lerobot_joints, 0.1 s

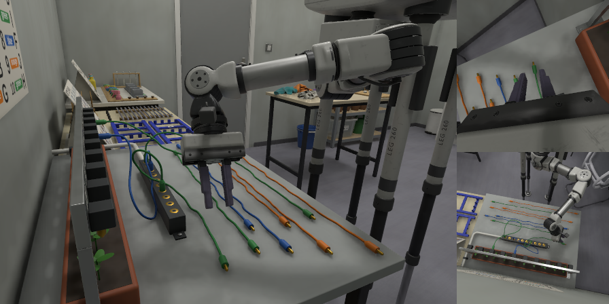R joints -65 105 101 101 -73 -91 -115, 754 265 113, 9 55 -83, 98 -17 0, 26. Torso joints 602. Base. Camera 950 688 370, -42 -84 -33, -90 44 3
{"j1.pos": -65.4, "j2.pos": 105.3, "j3.pos": 100.5, "j4.pos": 100.7, "j5.pos": -72.6, "j6.pos": -91.3, "j7.pos": -115.4, "grip.pos": 24, "t1.pos": 602.0, "forward.pos": 0.0, "left.pos": 0.0, "turn_left.pos": 0.0}

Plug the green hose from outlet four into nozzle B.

{"j1.pos": -65.4, "j2.pos": 102.2, "j3.pos": 103.7, "j4.pos": 99.8, "j5.pos": -68.9, "j6.pos": -88.3, "j7.pos": -115.6, "grip.pos": 24, "t1.pos": 602.2, "forward.pos": 0.0, "left.pos": 0.0, "turn_left.pos": 0.0}
